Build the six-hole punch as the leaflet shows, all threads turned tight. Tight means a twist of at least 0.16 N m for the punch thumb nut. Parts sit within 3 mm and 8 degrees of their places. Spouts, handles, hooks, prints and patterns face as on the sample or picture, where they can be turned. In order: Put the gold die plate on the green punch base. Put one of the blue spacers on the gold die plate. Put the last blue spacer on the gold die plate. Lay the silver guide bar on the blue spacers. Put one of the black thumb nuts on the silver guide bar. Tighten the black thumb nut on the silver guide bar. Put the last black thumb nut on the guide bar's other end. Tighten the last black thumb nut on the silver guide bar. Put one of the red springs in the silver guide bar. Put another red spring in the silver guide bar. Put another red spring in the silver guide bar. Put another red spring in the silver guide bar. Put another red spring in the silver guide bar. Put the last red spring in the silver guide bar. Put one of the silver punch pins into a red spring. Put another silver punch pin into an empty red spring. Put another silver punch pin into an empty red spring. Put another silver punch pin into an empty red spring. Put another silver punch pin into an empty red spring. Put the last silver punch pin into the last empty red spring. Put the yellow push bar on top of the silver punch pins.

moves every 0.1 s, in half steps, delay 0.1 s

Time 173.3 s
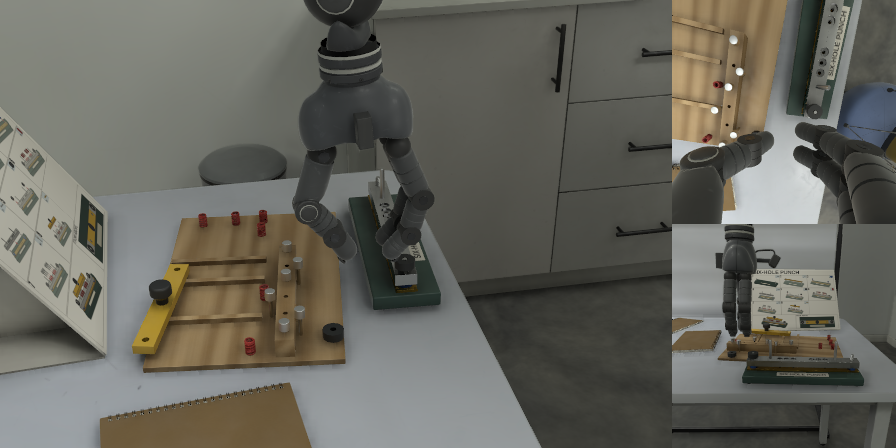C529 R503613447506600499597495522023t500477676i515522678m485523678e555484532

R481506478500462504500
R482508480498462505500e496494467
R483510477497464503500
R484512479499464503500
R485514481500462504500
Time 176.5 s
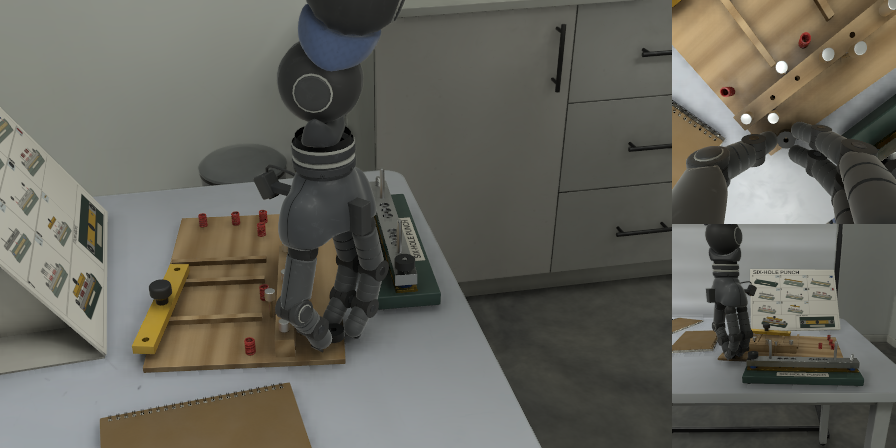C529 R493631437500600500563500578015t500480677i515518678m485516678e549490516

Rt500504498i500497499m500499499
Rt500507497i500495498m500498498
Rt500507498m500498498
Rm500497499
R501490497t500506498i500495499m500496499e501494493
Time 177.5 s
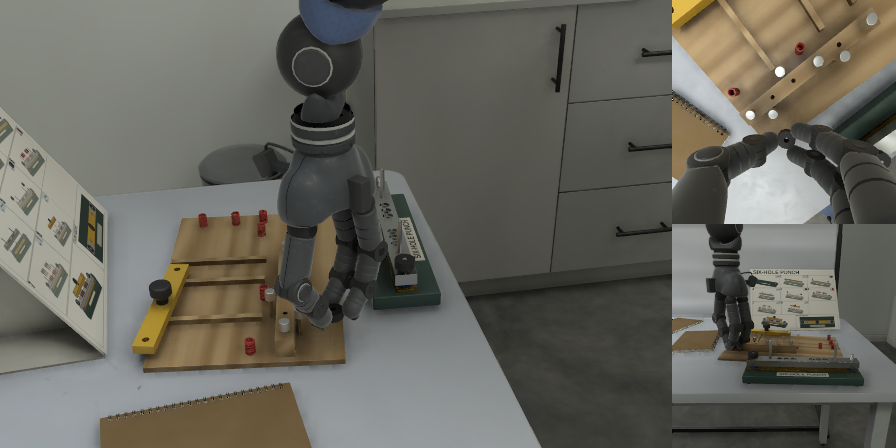C529 R494624438500600500563500578011t500482676i515517678m485514677e552485517

R520452588500510500500t500507498
R523466599502510499500e534472581
R524476603502510499500e536476580
R525478600502510499500e538482584
R525478600501510497500e540486583
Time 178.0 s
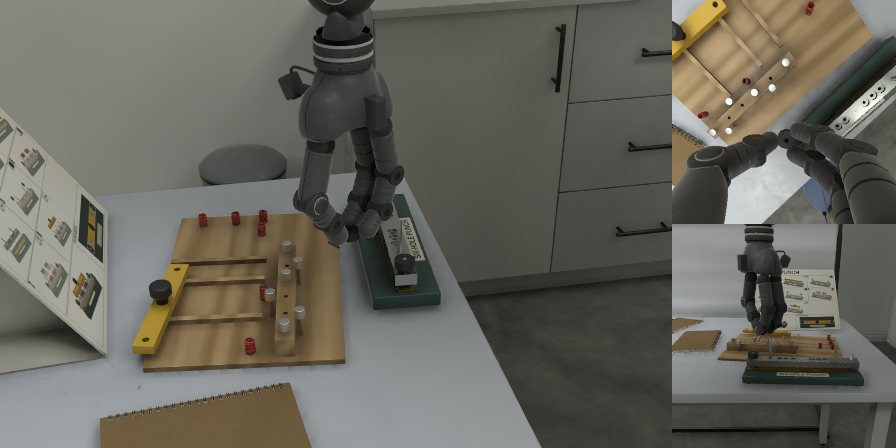C529 R499613461499600500569501572011t500482676i515517678m485514677e561475538

R524478601501510497500e542486580
R524476601502510499500m500495498e547484580
R525476600502510499500e548488577
R525484600502510499500e547494575
R524496597502510499500e543502571
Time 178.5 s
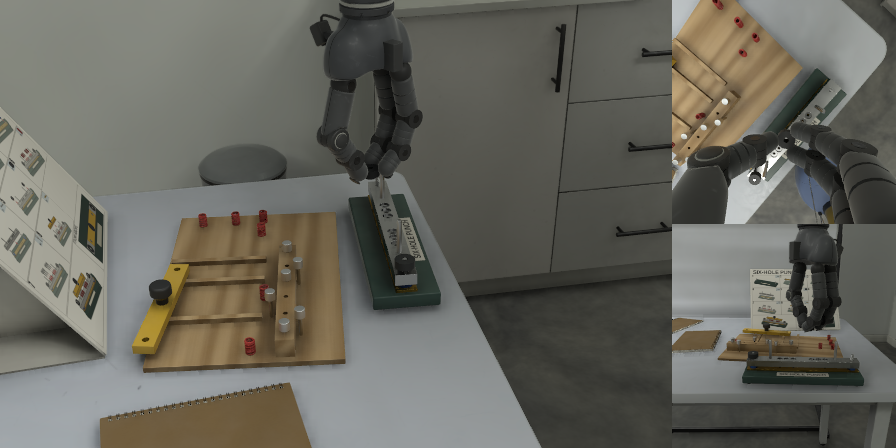C529 R506607488499600500576501565011t500482676i515517678m485514677e574470560

R518516575502508499500m500496499e526514554
R512540547e505536540
R507548521m500495499e487552530
R502538505e485550524
R500518500e489534514
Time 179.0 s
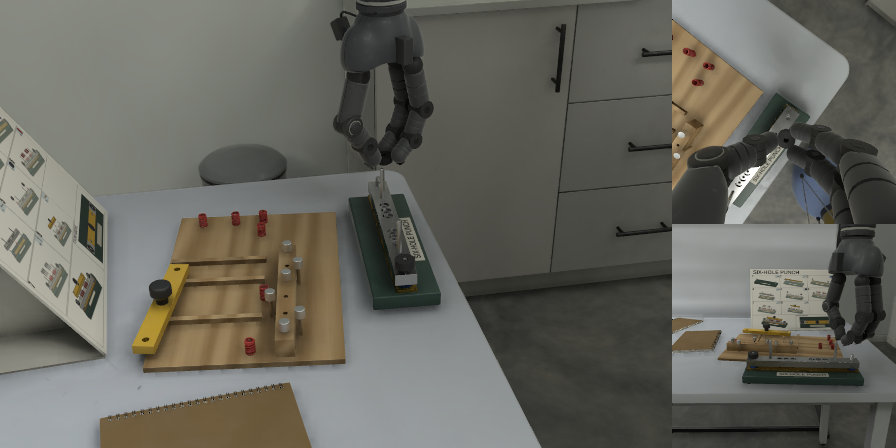C529 R510614506500600500579500561011t500482676i515517678m485514677e580476574

Rm500496498e496516506
hold
R503498497
hold
hold
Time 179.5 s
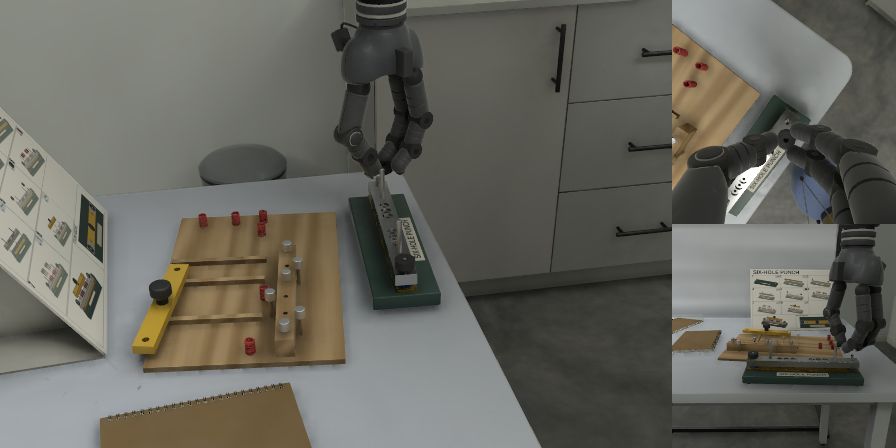C529 R510616506500600500579500561011t500482676i515517678m485514677e579480576

hold
R500496496
hold
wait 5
R500498500
R497500503
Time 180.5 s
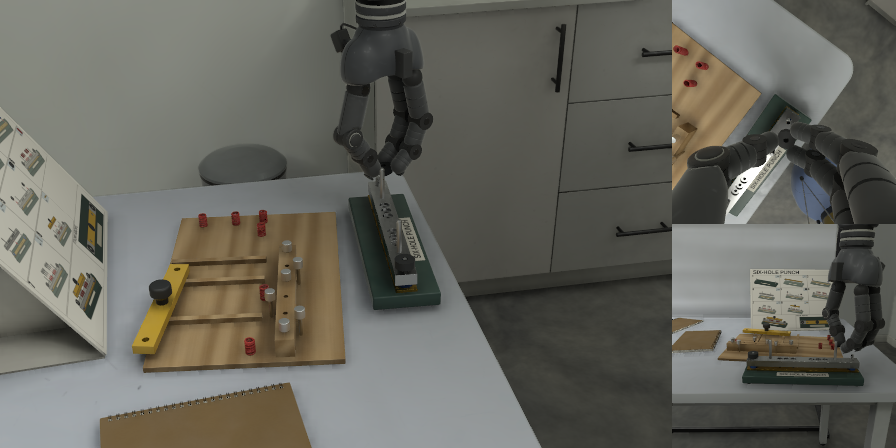C529 R510616506500600500579500561011t500482676i515517678m485514677e578480575

R496502506
R496502506
R498500505
R498500505
R497500508
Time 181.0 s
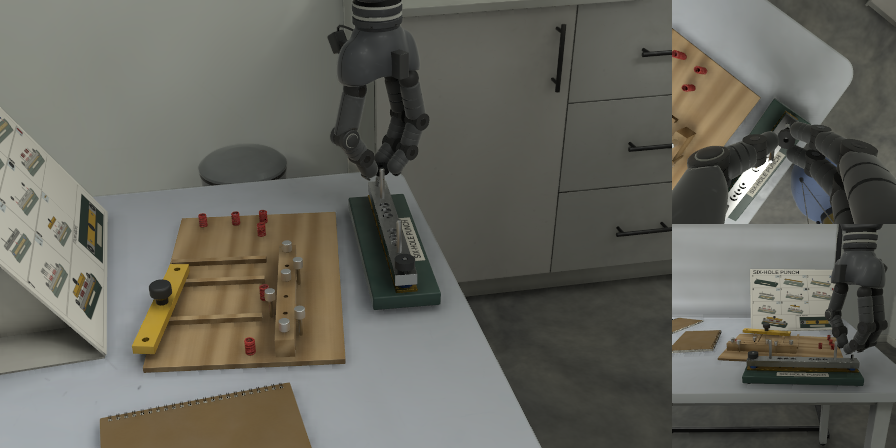C529 R509617507500600500579500561011t500482676i515517678m485514677e578481576

R497500508
R497500503498502501500
R500500500
R502502499
R501504497
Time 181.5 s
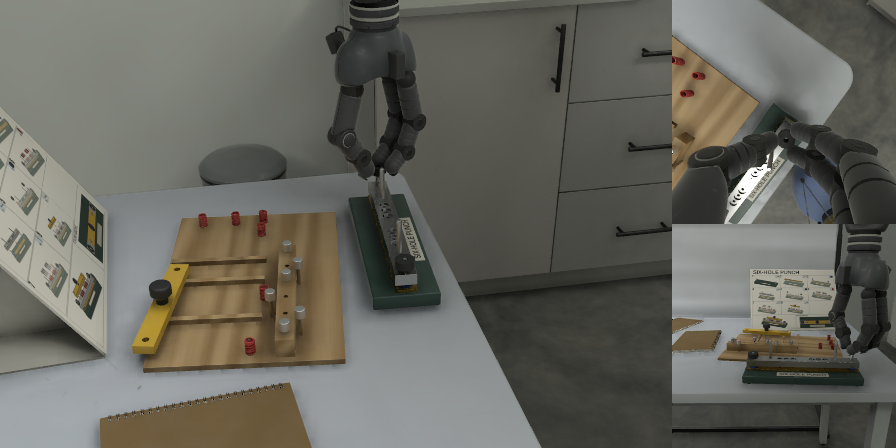C529 R508618509500600500580500561011t500482676i515517678m485514677e579482578

R501506497
R502508499
R502508499
R501508497
R501506497
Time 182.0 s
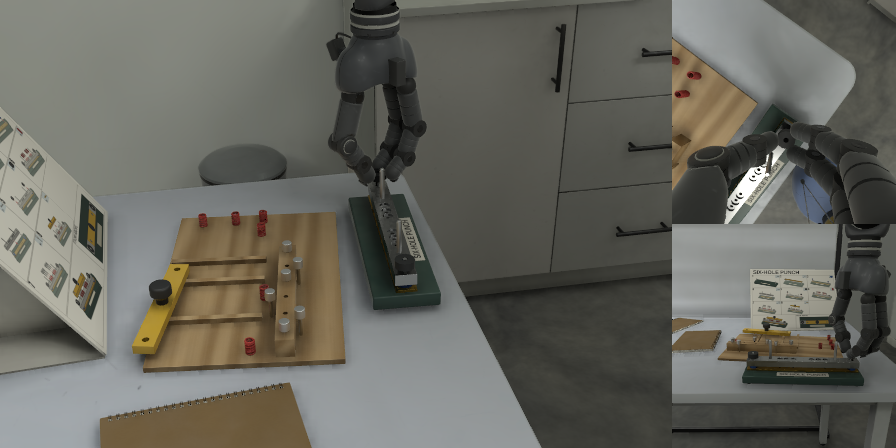C529 R508621509500600500580500561011t500482676i515517678m485514677e578483578

hold
Rt500508497i500492497m500495499
Rt500509496i500491496m500494498
Rt500510496i500490496
R502500499502520499500m500493498
R500500500502556499500e496518506
R500502500500582500500
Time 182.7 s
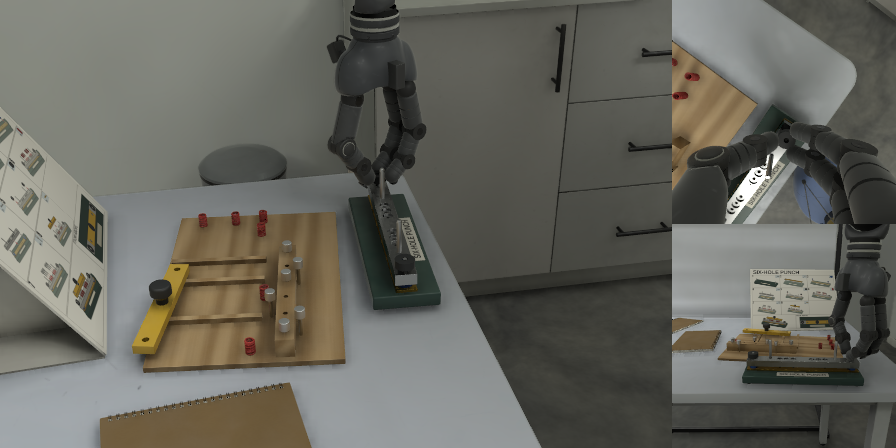C529 R508621509500600500583500556010t500483676i515516677m485514677e578484578

R500500500500592500500
R500500500502594499500e495530513
R500502500502594499500
R500500500502574499500
R500500500500538500500
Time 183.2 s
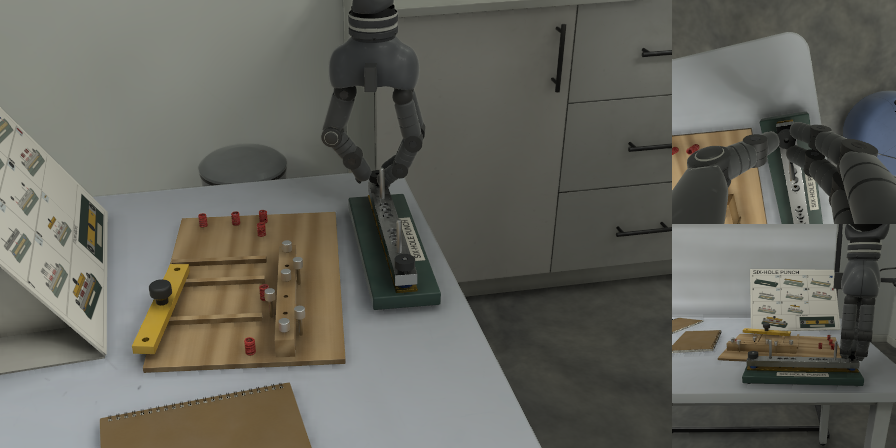C529 R508621510500600500598500480010t500483676i515516677m485514677e577491581

hold
hold
R501498497
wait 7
Rt500509497i500491497
Rt500504499i500496499m500497499
R501500497500498500500t500499500i500501500m500501500
R501502497500496500500t500498500i500501500m500502500
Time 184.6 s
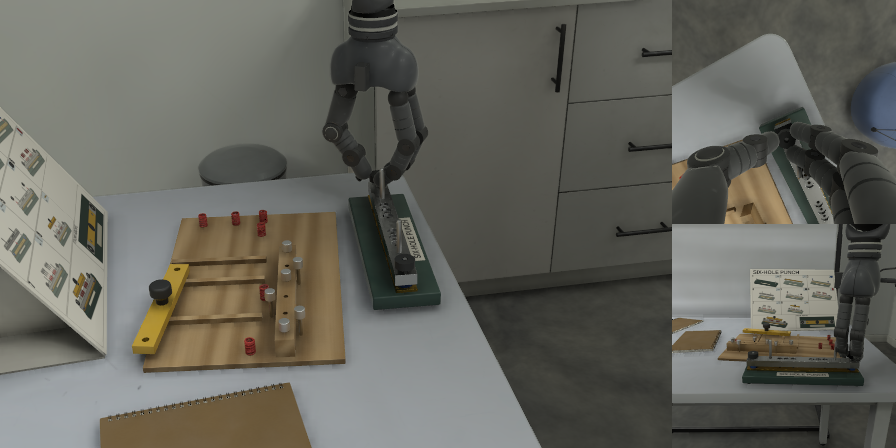C529 R508621510500600500593500464010t500483676i515517678m485514677e578493582

R502502499500496500500t500497500i500503500m500503500
R502500499500494500500t500497500i500503500m500504500
R502498499500488500500i500503500
R501496497500456500500
R501496497501422502500t500499500m500503500e498480486
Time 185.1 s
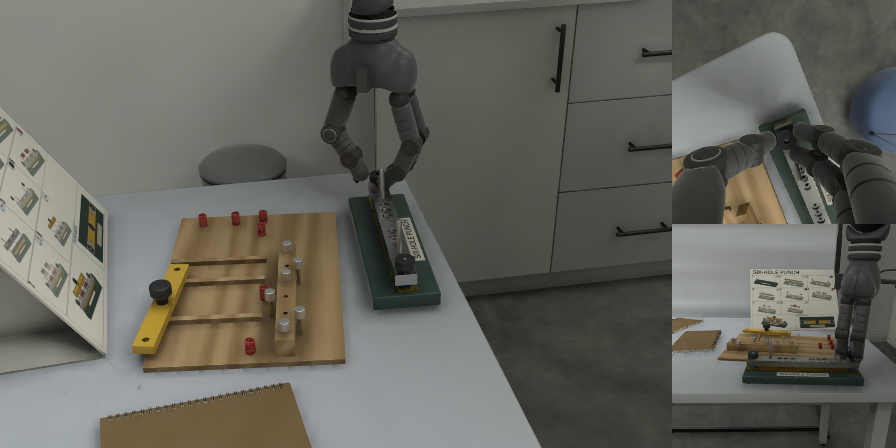C529 R508622510500600500595500470018t500479676i515520678m485518678e577493582

R501496497501406502500t500499500m500503500
R501494497500402500500t500499500
R503494497500402500500t500499500e501474482
R502496495498402501500
R501496497498402501500e501472482
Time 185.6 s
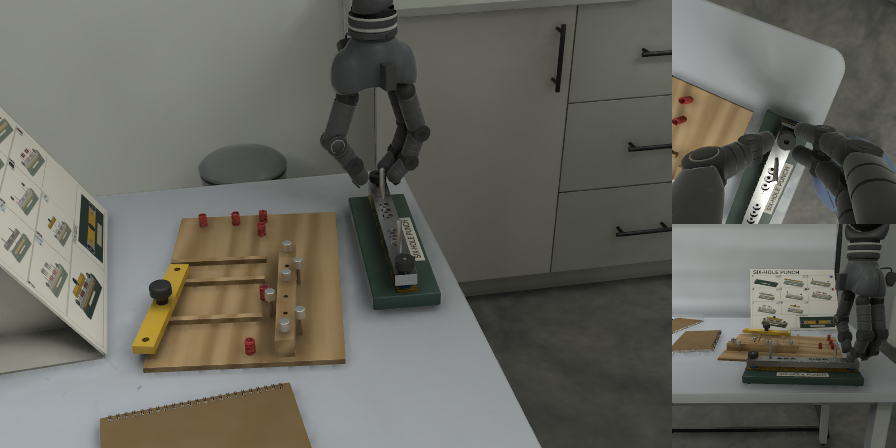C529 R508621510500600500588500548021t500477676i515521678m485521678e578486578

R501494497500408500500
R502488495501442502500e501488493
R504486494500478500500e501508508
R501488497e500512511
hold
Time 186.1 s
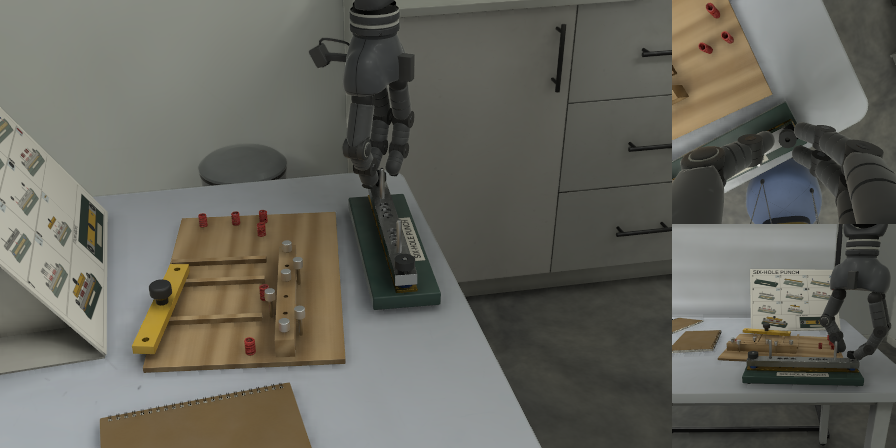C529 R508620509500600500543500591022t500477676i515521678m485521678e578481576

hold
hold
R501496497501506502500t500504500i500497500m500497500
R502496499501512502500t500505500i500496500m500496500
R502498499i500496500
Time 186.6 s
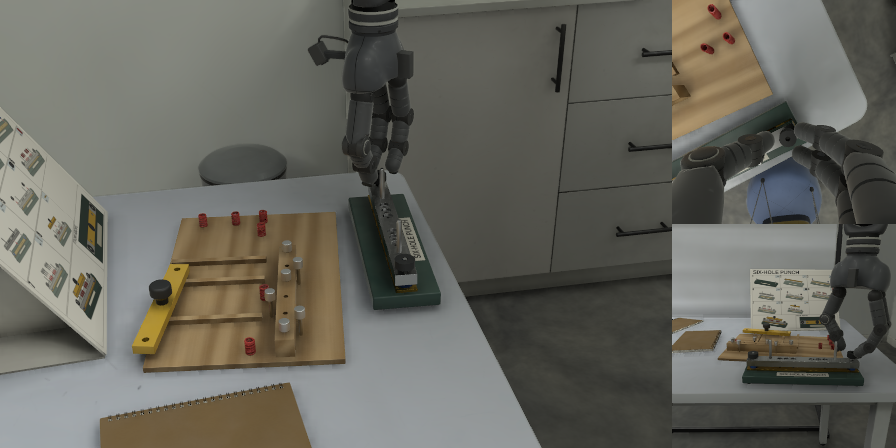C529 R508619509500600500544500590021t500478676i515521678m485521678e578481576

R501502497t500505500i500496500m500496500
R501506497i500496500m500496500
R502506499500508500500t500506498i500496499m500496499
R500504500500542500500t500515494i500489496m500489496
R498502501500580500500t500510495i500493497m500493497
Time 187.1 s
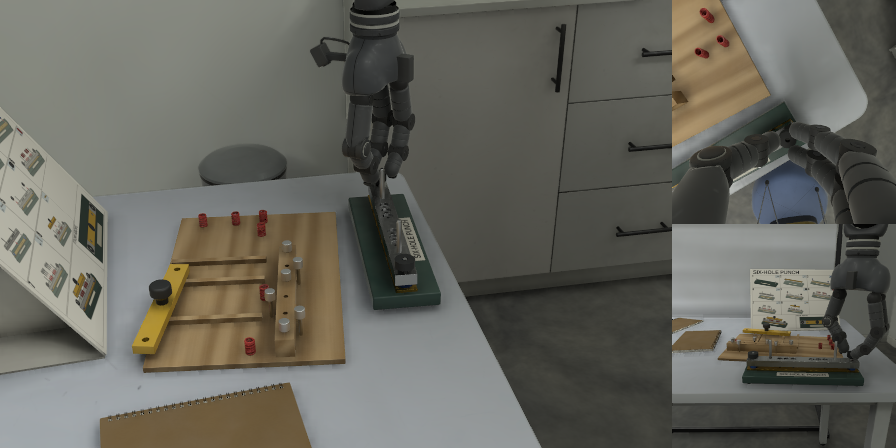C529 R508620509499600500549500587009t500484676i515515678m485516678e578482577

R498502501500600500500t500505498i500496499m500496499e497534517
R500502500500604500500t500499500i500499500m500499500
R500502500500604500500t500499501m500498500
R501502502500604500500t500501500i500498499m500497499e497536517
R503498501500586500500m500496499
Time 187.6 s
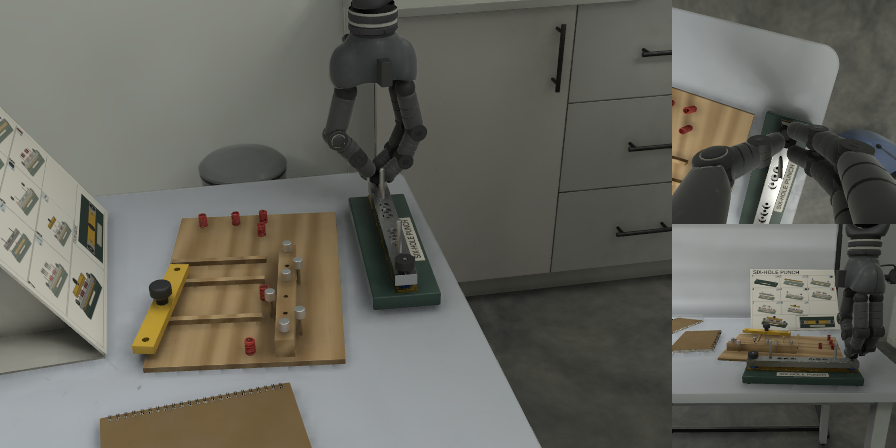C529 R507620510499600500598501522002t500489674i515513677m485515677e578490581

R502488499500544500500t500503499i500497499
R501484497500496500500i500496499m500495498
R500486496500446500500t500503499m500495498
R501492493500414500500t500493503i500502502m500500501e499474483
R502496495500402500500e497470479
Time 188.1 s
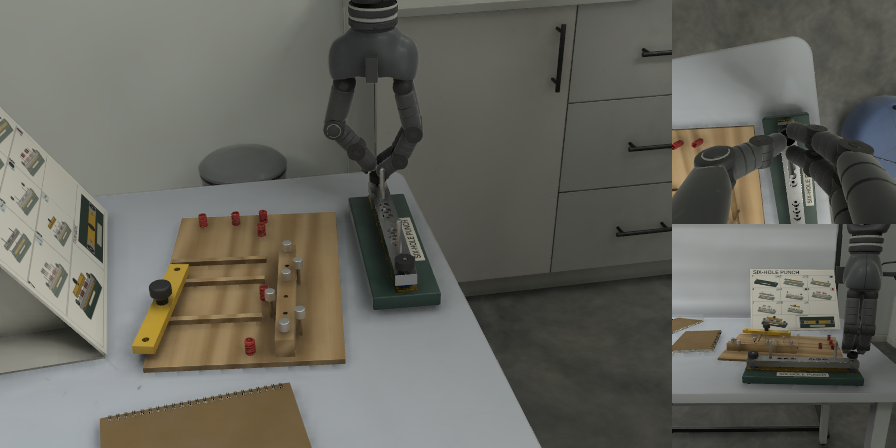C529 R507618510499600500600501500000t500492673i515511676m485512676e579491583

R503496497500432500500i500504502
hold
hold
R502498499500496500500
R501498497500480500500
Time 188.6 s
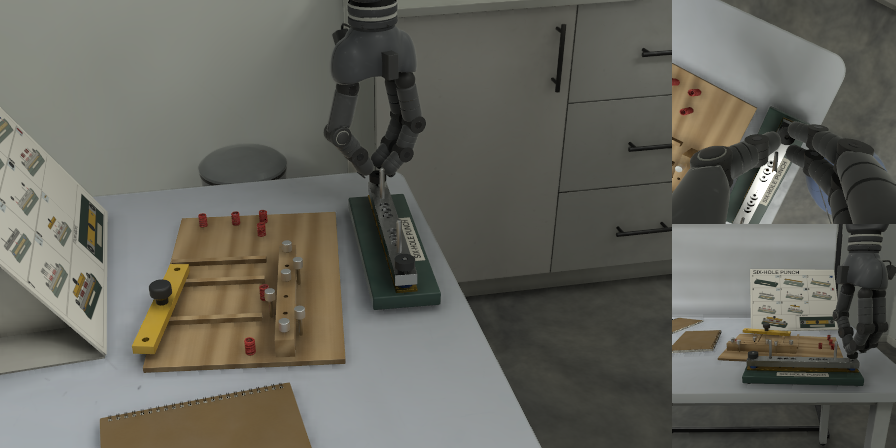C529 R508618509500600500589500546007t500485676i515514678m485513678e579486580

R501498497500466500500
R501506497501474502500
R503514497501498502500
R501514497500540500500
R498514501500580500500e492534510
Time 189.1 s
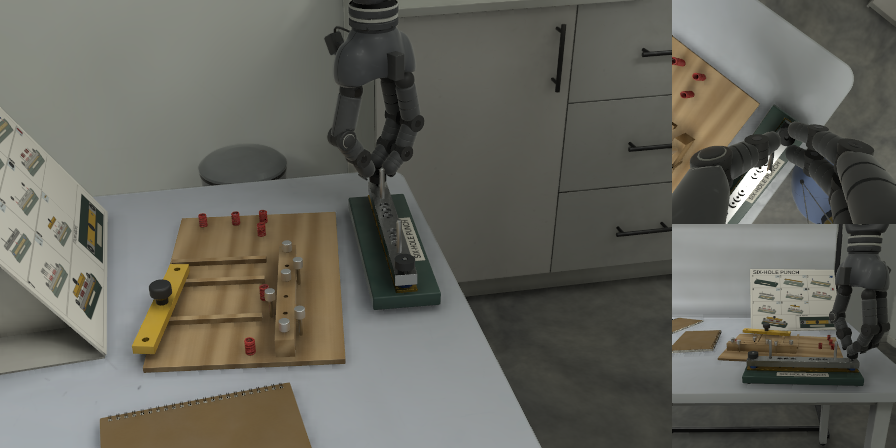C529 R508619509499600500580500560006t500485676i515514678m485512677e578485579

R499512503500602500500m500504503e496536515
R499510503503606501500e497536519
R499504503503578501500
R501494502501538502500m500505504
R502492499500486500500
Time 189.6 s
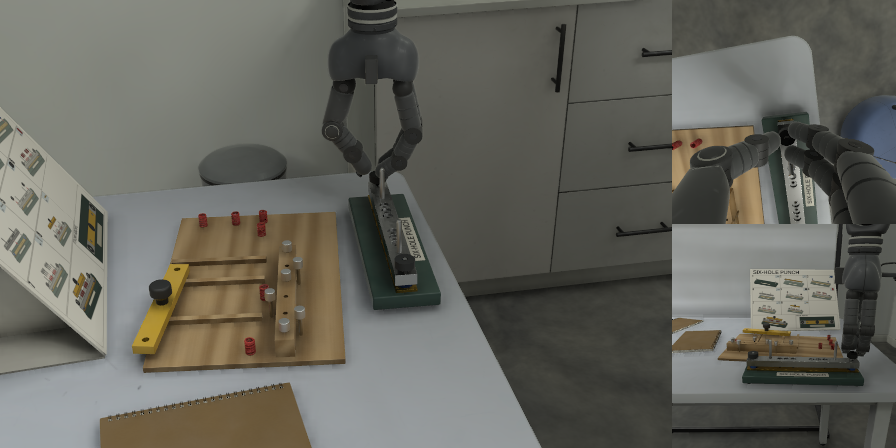C529 R507619510500600500599500488006t500485676i515514678m485512677e578491582

R503494497500438500500m500504503
R504496494501410502500e499474483
R504496494501402502500m500500499
R502496495500398500500m500498498
R502498495500398500500e498476481
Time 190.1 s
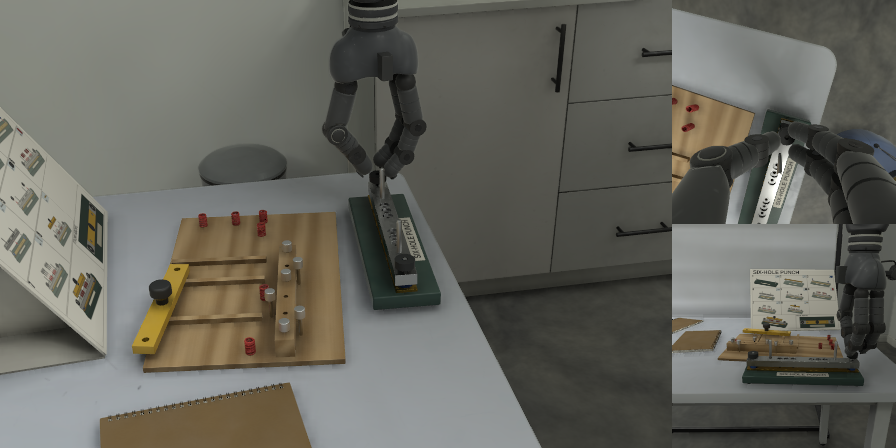C529 R508618509500600500592500540008t500484676i515514678m485517680e578486580

R503500497500402500500m500499499
R503506497500436500500
R501514497500478500500
R500512500500534500500
R500504500501578502500e497528517
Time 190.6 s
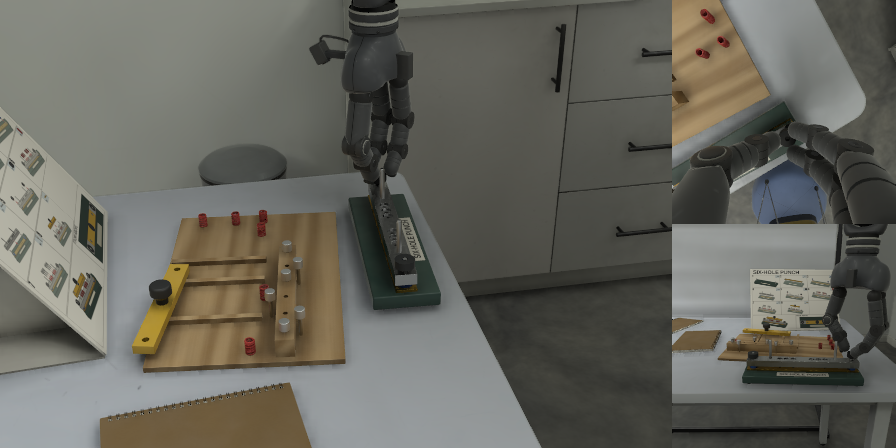C529 R508620509500600500548500588007t500484676i515514678m485514678e578483577

R501502502501600502500
R498502501500604500500m500499500
R499502503500606500500t500501500e497536519
R501502502500604500500
R501496502500588500500
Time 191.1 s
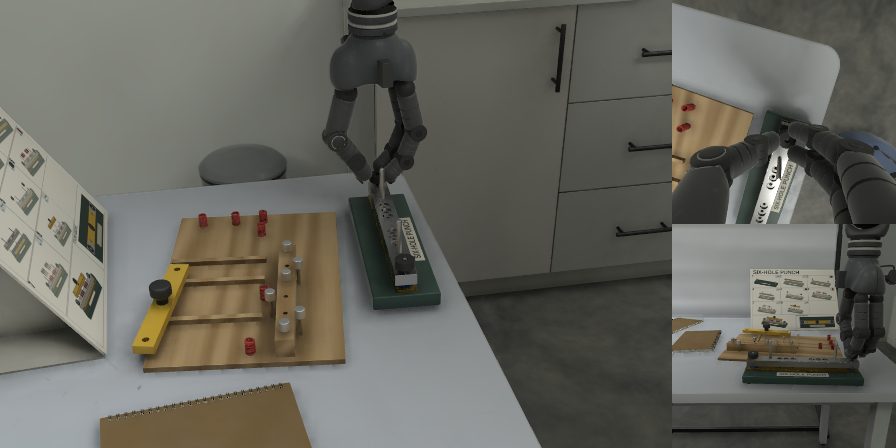C529 R508620510500600500597500524008t500484677i515514678m485515678e578490581

R501488502500550500500m500498500
R501484497501502502500
R500486496501452502500m500497500e501478487
R502492495502416499500m500499500
R502496495502402499500
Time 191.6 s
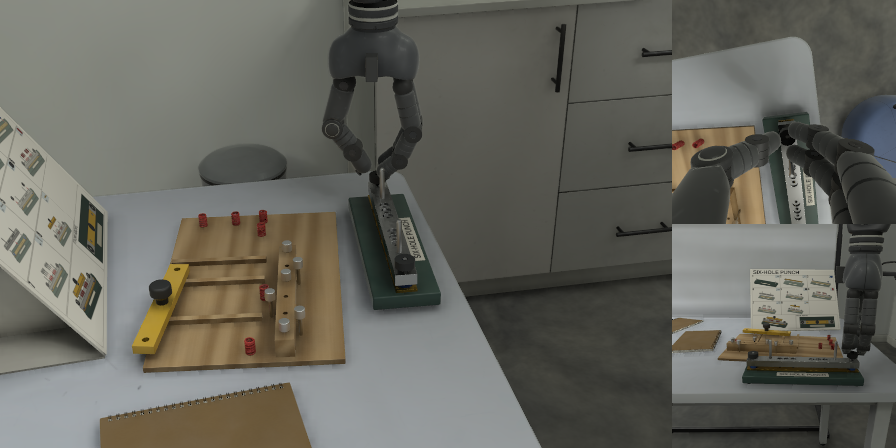C529 R507618510499600500600501499007t500485677i515514678m485514678e578490582

R502498495500398500500e500478485
R504498494498398501500
R505496496500398500500m500501500e501472482
R503504497500424500500
R501514497500464500500
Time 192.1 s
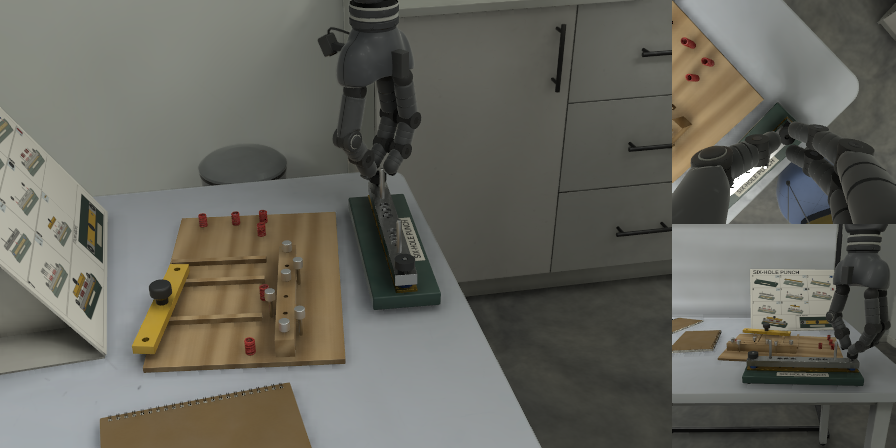C529 R508618509500600500561500579006t500485677i515514678m485513678e579483578

R502516499500518500500
R500506500500566500500
R498502501500594500500e497532519
R499502503500604500500
R501502502500606500500
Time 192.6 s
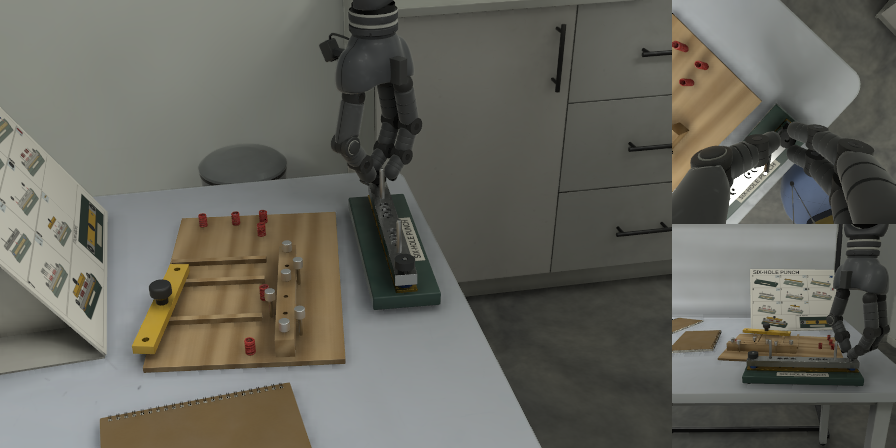C529 R508620509500600500577500563007t500485677i515513678m485515678e578486579

R501502502500606500500m500499500e497536519
R501500502500598500500m500498500
R500492500502564499500
R502484499502520499500
R500484496501466502500m500497499
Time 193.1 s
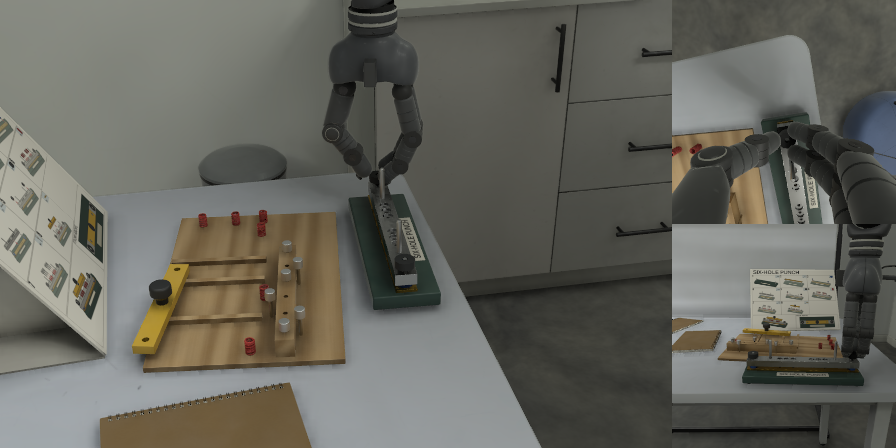C529 R508620510500600500599500486008t500485677i515514678m485516679e578493583

R502490495501424502500m500499499e502478490
R502496495500404500500e499474483
R502496495500400500500m500501500
R505498496500398500500
R505498496500396500500e501474482
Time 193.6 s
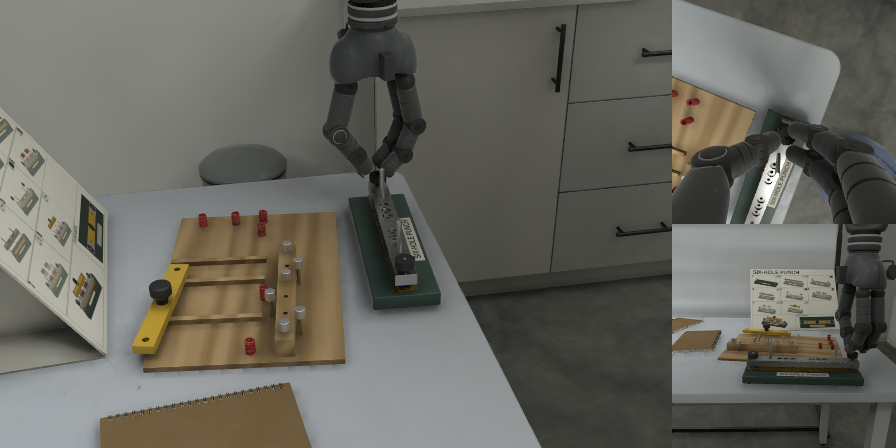C529 R508618509500600500589500546006t500485677i515514678m485513678e578487580

R502502495500412500500
R503510497500452500500
R501514497500500500500
R500508500500552500500
R498504501500590500500e495534518
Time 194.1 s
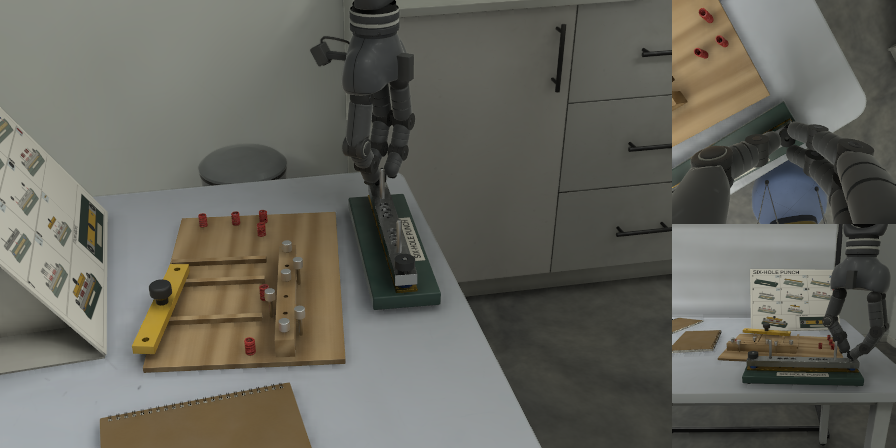C529 R508620509500600501550500586006t500485677i515513678m485514678e578483577

R499504503500604500500
R501504502500604500500
R501504502500604500500i500502501m500499500e498536521
R501502502500604500500
R502502499500576500500
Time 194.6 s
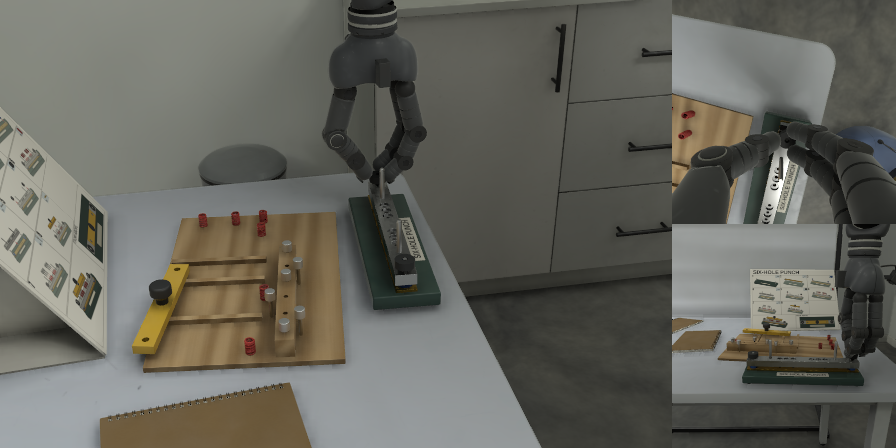C529 R507620510500600500599500517006t500485677i515513677m485515678e578491582

R502502499500536500500t500499500i500503501m500498500
R501502497i500503502
hold
Ri500503502
Ri500504502
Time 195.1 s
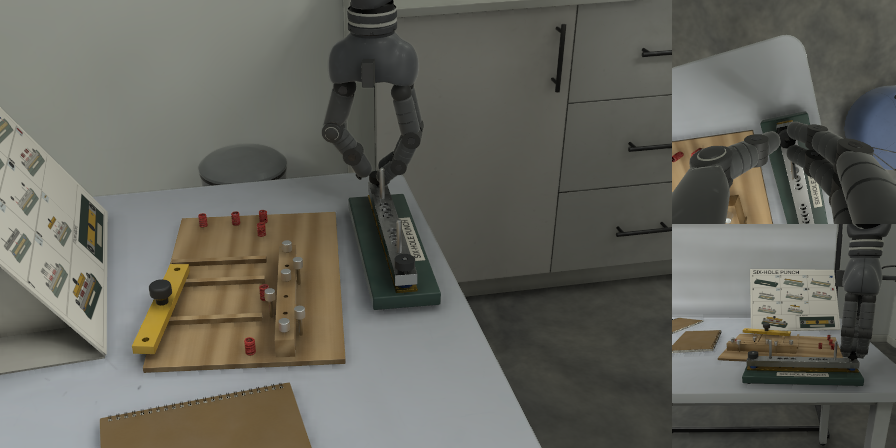C529 R508620510500600500599500483007t500484677i515513678m485514678e578494583

R499496498t500501500m500498500
R501486497501500502500
R501484497501472502500e504484494
R500488496501434502500i500500499e501478487
R502494495500408500500i500498499m500500499e500476485
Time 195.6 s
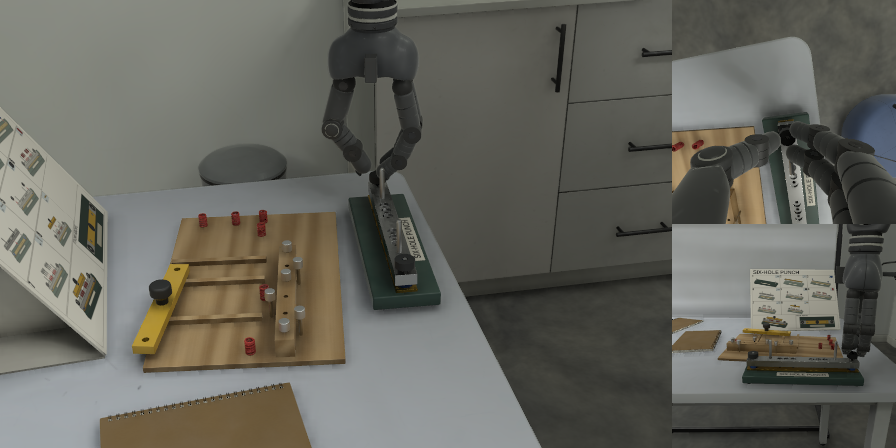C529 R507618510499600500600501498008t500485677i515516679m485514679e578492583

R503496497500400500500
R505498496500398500500m500501500
R504498494500398500500e498474481
R502500495500404500500
R502506495500440500500
